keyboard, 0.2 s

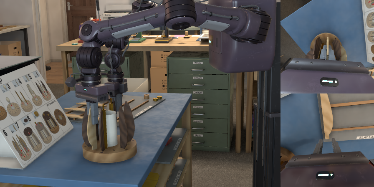R -112 507 1811, 0 100 0, 43 0 90, 31. L -168 440 1457, 0 100 1, -72 0 70, 4. Base. Camera 574, -1 24 97, 100 4 0

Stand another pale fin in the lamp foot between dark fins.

L> d1 f5 x4
